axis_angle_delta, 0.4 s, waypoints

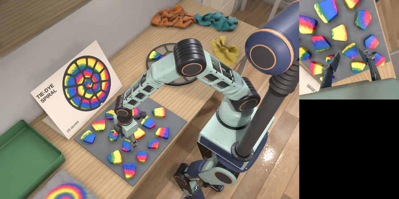R 371 320 58, 1 0 -100, -98 22 -1, 72. Base. Camera -95 760 1224, 36 -47 -80, -79 -61 0

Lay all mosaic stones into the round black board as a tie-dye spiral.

position: 0.0 0.3 -1.9; rotation: -0.22 -0.89 0.40 0.1
base: -0.1 0.0 0.0
